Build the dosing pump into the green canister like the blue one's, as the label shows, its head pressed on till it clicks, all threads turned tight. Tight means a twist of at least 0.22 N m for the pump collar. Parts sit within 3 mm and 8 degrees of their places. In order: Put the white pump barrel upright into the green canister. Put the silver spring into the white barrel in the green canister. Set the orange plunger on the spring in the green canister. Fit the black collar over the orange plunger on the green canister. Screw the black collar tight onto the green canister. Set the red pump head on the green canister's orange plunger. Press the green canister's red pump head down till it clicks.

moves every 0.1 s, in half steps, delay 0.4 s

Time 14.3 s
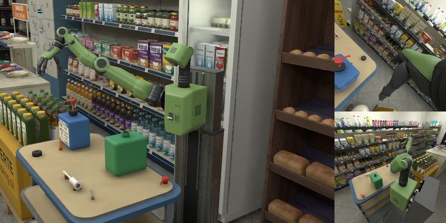C517 R343604762500600500436500423096t515488623i521606624m504606625r487607622e413596767

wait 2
Ri501500500r500489501
Ri502500500m501500500r500458494
Rm502500500r502436467
Rm502500500r503448447
Ri501500500r502476456
Rr501496478
Rr500499493
Rr500500495
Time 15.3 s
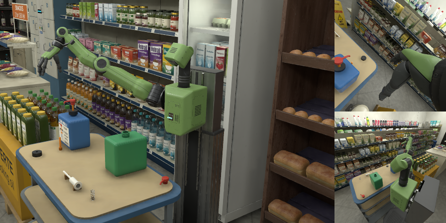C517 R343604762500600500436500423096t515488623i523605624m505606625r488565615e413596767

R500496500
R500490500e500490500
R500480500e500480500
R500470500e500470500
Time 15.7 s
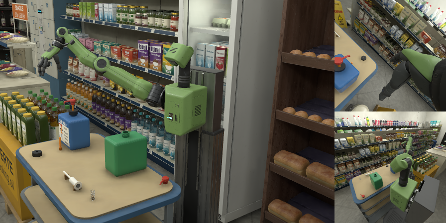C517 R343604762500600500436500423096t515488623i524605624m506606625r490540570e413596767

R500462500e500462500
R500454500e500456500
R500448500e500454498
R500444498e500454498
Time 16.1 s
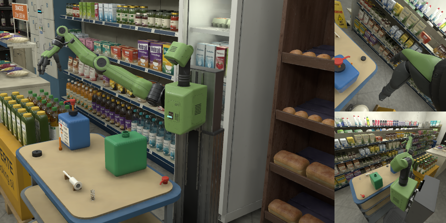C517 R343601762500600500436500423096t515488623i524605624m506606625r490540567e413592767

R500446498e500454498
R500448500e500454500
R498452502e500456500
R498454502e500456500
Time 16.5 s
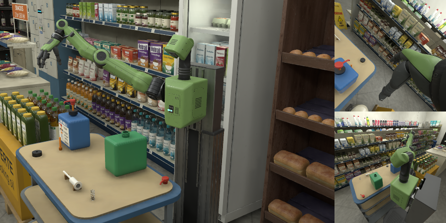C517 R343590762499600500436499423096t515488623i524605624m506606625r490540567e413581767

R498456500e500456500
R498454500e500456500
R498454500e500456500
R498454500e500456500
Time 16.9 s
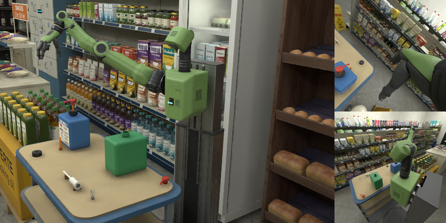C517 R343580762499600500436499423096t515488623i524605624m506606625r490540567e413571767

R498450500e500456500
R500450502e500456500
R500454502e500456500
R498454500e500456500
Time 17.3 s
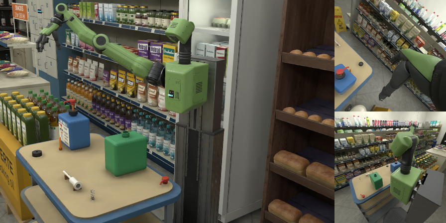C517 R343570762499600500436499423096t515488623i524605624m506606625r490540567e413561767

R498454500e500456500
R498452500e500456500
R500454500e500456500
R500452500e500456500
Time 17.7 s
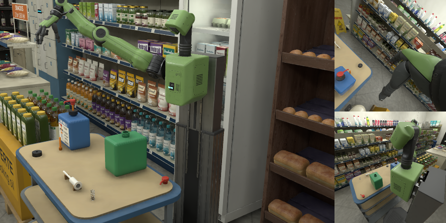C517 R343560762499600500436499423096t515488623i524605624m506606625r490540567e413551767

R498454500e500456500
R498460500e500458502
R498470500e500464502
R500482500e500478502
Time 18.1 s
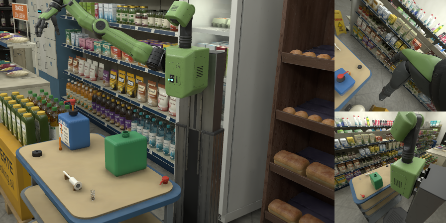C517 R343550762499600500436499423096t515488623i524605624m506606625r490540567e413541767

R500492500e500492500
hold
hold
hold
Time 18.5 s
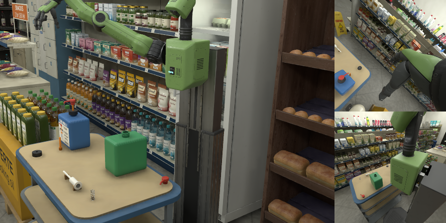C517 R343542762500600500436500423096t515488623i524605624m506606625r490540567e413534767

hold
B500500502
B499500508
B497500519
B495500531
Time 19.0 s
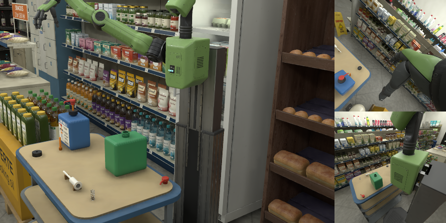C517 R343542762500600500436500423096t515488623i524605624m506606625r490540567e413534767

R503498497 B494500543
R503498495 B493500552
B491500560
R501500496 B490499566
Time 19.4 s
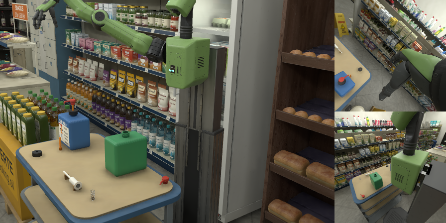C517 R342542754500600500440500420096t515488623i524605624m506606625r490540567e412533762

B489499572
R502498498 B489499575
B489499577
B489499578
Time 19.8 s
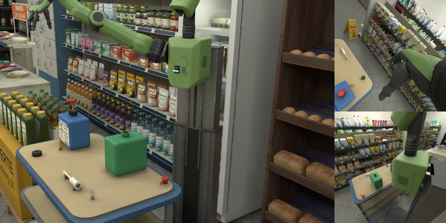C517 R345542723500600500456500410096t515488623i524605624m506606625r490540567e412533743

B488499578
B489499574
B490499569
B491499563
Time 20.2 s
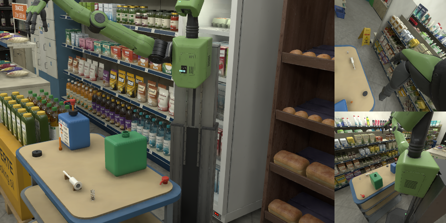C517 R357542684500600500477500403096t515488623i524605624m506606625r490540567e417533719

B492499556
R500500502 B493500546
B494500536
B496500526
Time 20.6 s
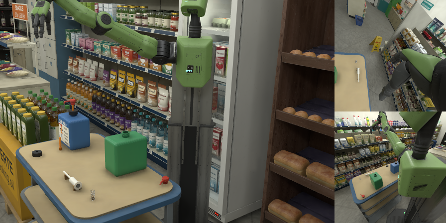C517 R375542652500600500499500400096t515488623i524605624m506606625r490540567e426533699

R497500503 B498500516
R497500503
hold
hold
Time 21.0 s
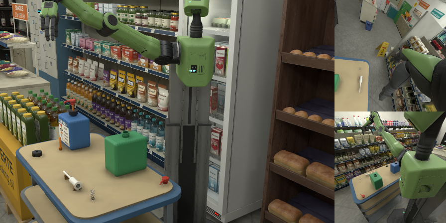C517 R388542636500600500510500401096t515488623i524605624m506606625r490540567e433533689

hold
hold
hold
hold
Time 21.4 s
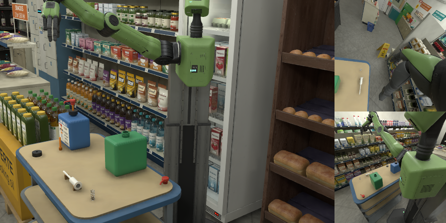C517 R388542635500600500511500401096t515488623i524605624m506606625r490540567e434534689

R497518483505508503500t500502501i500496501m500498500
R495540464511516504500t500510501i500486501m500489500
R496562444517522508500t500511501i500486501m500488500
R498578434518526510500t500514501i500489500m500488500
R500586434518528510500t500512500i500490500m500488500
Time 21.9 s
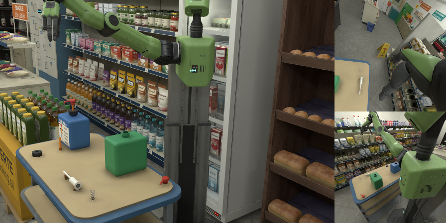C517 R388543634499600501509501400096t515488623i524605625m506606625r490540567e434535688

R500588441516530510500t500512500i500489500m500488500
R503590446514530511500t500512500i500489500m500488500
R506592450512528511500t500511500i500495500m500489500
R510596453510526510500t501516498i500493499m500493498r500500498
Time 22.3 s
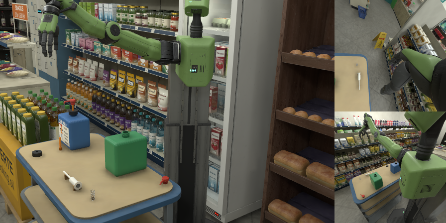C517 R387559622495599515490515402072t515503625i524588626m506591625r490540567e437545678

R511598457510524510500t500500499i500497500m500498500r500500499
R514600464508524512500t500504499i500496499m500496499
R514600470506524511500t502524494i499486498m500485497r500500498
R516600475504522509500t500500501i501500500m500499500r500500501
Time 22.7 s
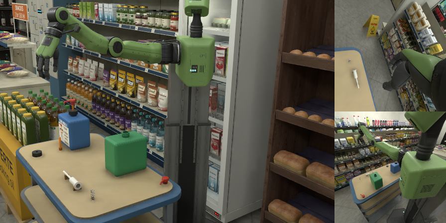C517 R388580611492596526468522408045t515518624i524578625m506577625r490540566e440560670

R516602481502522509500i500503500
R519602486500522510500i501508501m500508502
R521602490498520510500t499493501
R522604494498518508500
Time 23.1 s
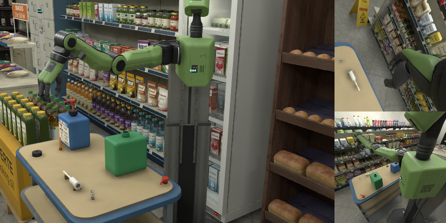C517 R391602605489594532450523416019t517533621i523568624m506567623r490540564e443577667

R522602501496518507500
R523602505494518507500
R525602509495516505500
R524602513493514505500
